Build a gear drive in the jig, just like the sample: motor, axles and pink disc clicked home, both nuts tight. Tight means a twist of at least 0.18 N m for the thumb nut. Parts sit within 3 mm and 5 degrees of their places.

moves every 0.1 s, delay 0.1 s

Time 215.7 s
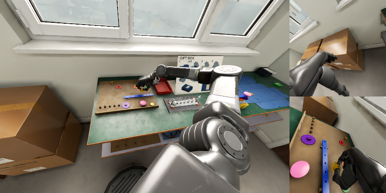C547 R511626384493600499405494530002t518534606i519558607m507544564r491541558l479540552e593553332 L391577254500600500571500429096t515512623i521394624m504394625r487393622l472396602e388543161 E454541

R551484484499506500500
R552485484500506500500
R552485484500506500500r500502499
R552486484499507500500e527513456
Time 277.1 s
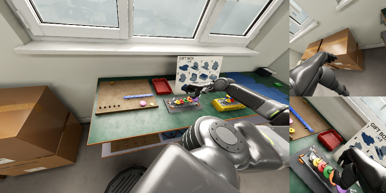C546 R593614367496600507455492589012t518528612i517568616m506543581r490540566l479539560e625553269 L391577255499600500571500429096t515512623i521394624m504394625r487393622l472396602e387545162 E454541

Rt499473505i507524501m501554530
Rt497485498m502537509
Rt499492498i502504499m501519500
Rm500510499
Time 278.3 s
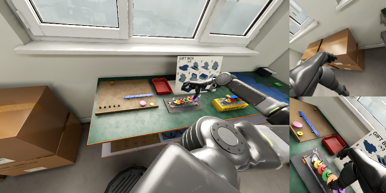C546 R589609367495600506439492579080t515499624i523593626m506594625r490540566l479539560e625555272 L391577255499600500571500429096t515512623i521394624m504394625r487393622l472396602e387545162 E454541

R477497503500481499500t500514500i500489500m500488500
R477499502499482499500t500513500i500489500m500488500
R477501502499482499500t500511500i500488500m500488500
R478502502500481500500t500509500i500495500m500495500
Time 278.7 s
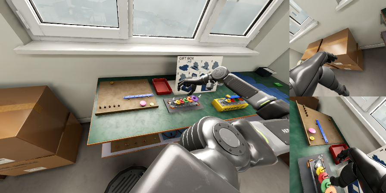C547 R581608368495600504420493559049t515515624i523579626m506579625r490540566l479539560e624558280 L391577255499600500571500429096t515512623i521394624m504394625r487393622l472396602e387545162 E454541

R478503502500481500500t500502500i500495500m500495500
R478503502499482500500t500502500
R478502502499482499500i500497500m500498500
R478503502500481499500t501507499i500495499m500497499r500500498l500500498
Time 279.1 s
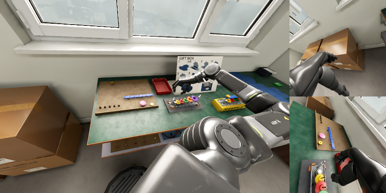C547 R572609369494600502407494536035t515521624i523571626m506571625r490540566l479539560e622559290 L391577255499600500571500429096t515512623i521394624m504394625r487393622l472396602e387545162 E454541

R478503502500481499500t500501500i500499500m500499500r500500501l501500500
R478503502500481500500t500501500r500500501
R478503502500482500500r500500501l500500501
R478502502500482500500t500499500
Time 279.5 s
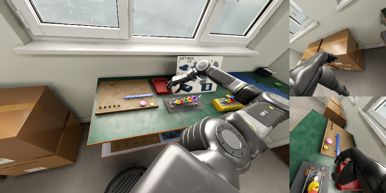C547 R563611370495600500400495508030t515524624i523569625m506569625r490540566l479539559e618559301 L391577255499600500571500429096t515512623i521394624m504394625r487393622l472396602e387545162 E454541

R478503502500481499500
R478503502500481499500
R478503501500482499500
R478503501500481500500
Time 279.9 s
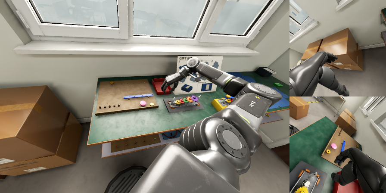C547 R555612371495600499401495485031t515524624i523569626m506569625r490540566l479539560e612557311 L391577255499600500571500429096t515512623i521394624m504394625r487393622l472396602e387545162 E454541

R478503502500481500500
R478502502500482499500
R478502501501482499500
R479502501501482500500
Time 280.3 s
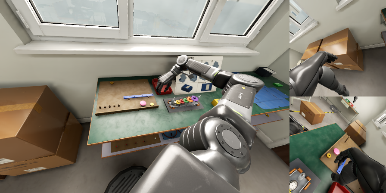C547 R545614372497600498411496455031t515524624i523569626m506569625r490540566l479539560e603555322 L391578255499600500571500429096t515512623i521394624m504394625r487393622l472396602e387545162 E454541

R479503501500481500500
R478503501500481499500
R478503501501481499500
R478502502501482500500e473494518
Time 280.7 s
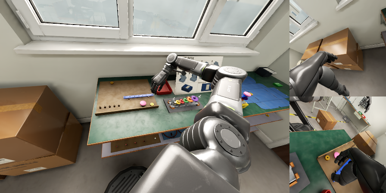C547 R537616373497600497424496435031t515524624i523569626m506569625r490540566l479539560e593553332 L391578255499600500571500429096t515512623i521394624m504394625r487393622l472396602e387545162 E454541

R478502501500482500500e470492518
R479502501501482500500e470494517
R479503501501481499500e469500516
R479503501501481499500e469500514
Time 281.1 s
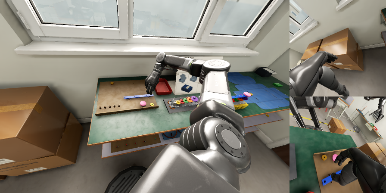C546 R528618374498600497444497417031t515524624i523569626m506569625r490540566l479539560e581551339 L391578255500600500571500429096t515512623i521394624m504394625r487393622l472396602e387545162 E454541

R478503501500481500500
R479503501501481500500
R480504501501482500500
R480504501501482500500
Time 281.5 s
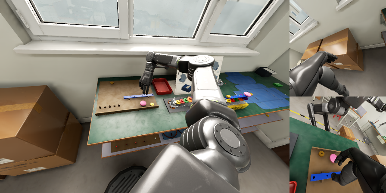C547 R518619375500600498472498404031t515524624i523569626m506569625r490540566l479539560e568551345 L391578255500600500571500429096t515512623i521394624m504394625r487393622l472396602e388545162 E454541

R480506501501482500500
R481508501501482500500
R483510501501482500500
R486512500501483500500
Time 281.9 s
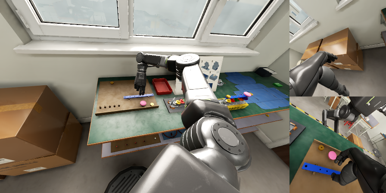C547 R511622375500600499495499400031t515524624i523569626m506569625r490540566l479539560e555553347 L391578255500600500571500429096t515512623i521394624m504394625r487393622l472396602e388545162 E454541

R491511500501486500500e479503501
R496509499500489500500e485502500
R499504499
hold
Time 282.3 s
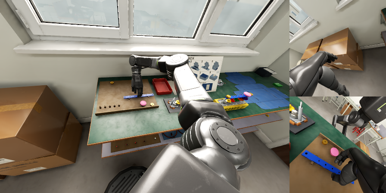C547 R506627376500600500518500402031t515524624i523569626m506569625r490540566l479539560e546554348 L391578254500600500571500429096t515512623i521394624m504394625r487393622l472396602e388545161 E454541

hold
hold
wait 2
R502499499
hold
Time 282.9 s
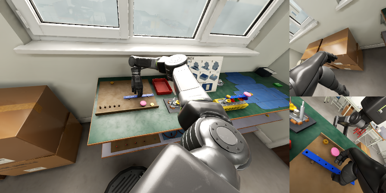C547 R505628376500600499521499402031t515524624i523569626m506569625r490540566l479539560e545555348 L391578255500600500571500429096t515512623i521394624m504394625r487393622l472396602e388545161 E454541

hold
hold
R501504498501500500500
R503510497
R503512498
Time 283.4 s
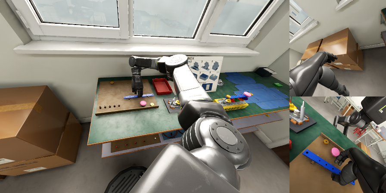C547 R506628376500600499521499402031t515524624i523569626m506569625r490540566l479539560e546555348 L391578255500600500571500429096t515512623i521394624m504394625r487393622l472396602e388545161 E454541

R502510499500499500500
R500505499
hold
hold
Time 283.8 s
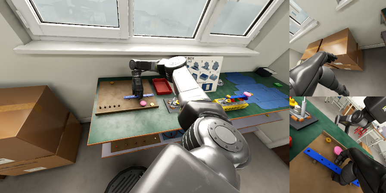C547 R507633375500600500522500402031t515524624i523569626m506569625r490540566l479539560e546557348 L391578255500600500571500429096t515512623i521394624m504394625r487393622l472396602e388545161 E454541

hold
Rt500505500i500494500m500495500
hold
Ri500494500m500495500
Rt500504500i500494500m500495500
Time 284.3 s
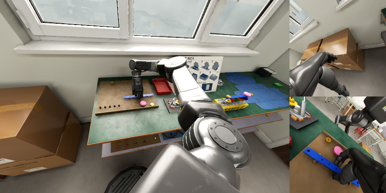C547 R506633375500600500522500402022t515528624i523564626m506565625r490540566l479539560e546557348 L391578255500600500571500429096t515512623i521394624m504394625r487393622l472396602e388545161 E454541

Rt500504500i500494500m500495500
Ri500496500m500495500
Rt500499500i500499499m500497500
Rt500509498i499494498m500497499r500500499l500500499
Rt501518494i499490496m500494496r500500497l501500497
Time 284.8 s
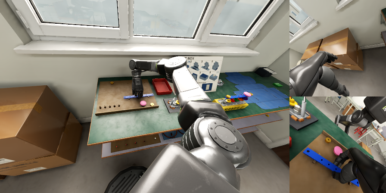C547 R506633375500600500522500402018t515528625i524560626m506561626r490540566l479539560e546557348 L391578255500600500571500429096t515512623i521394624m504394625r487393622l472396602e388545162 E454541

Rt502525491i498488496m500491495
Rr500500497l501501497
Rt503523492i498488496m499489495r500500497l501500497
R500494499r500500497
